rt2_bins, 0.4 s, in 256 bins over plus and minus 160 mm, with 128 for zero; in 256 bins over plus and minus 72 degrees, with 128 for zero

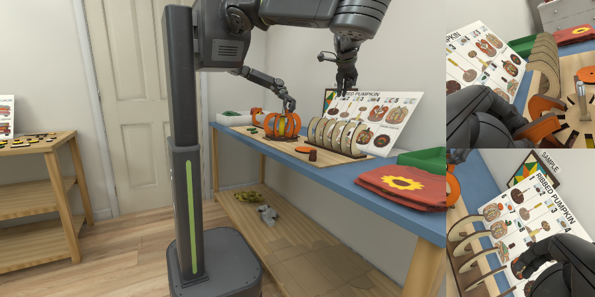R 487 -212 1062, 0 0 -100, 86 52 0, 44, tips 13 11 104, 20 68 105, 5 68 106, -9 34 55, -18 33 50. L 542 175 952, -27 -27 -92, -52 85 -9, 0, tips 13 -33 104, 20 -45 106, 5 -45 105, -8 -36 47, -18 -35 43. Base. Camera -237 -845 1088, 33 90 -28, 94 -35 -1

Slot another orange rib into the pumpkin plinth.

0 128 128 128 128 128 128 115 128 128 128 128 128 128 128 128 128 128 128 128 128 128 128 128 127 121 127 128 128 254 128 128 128 128 128 128 128 128 128 128 128 128 128 128 128 128 128 128
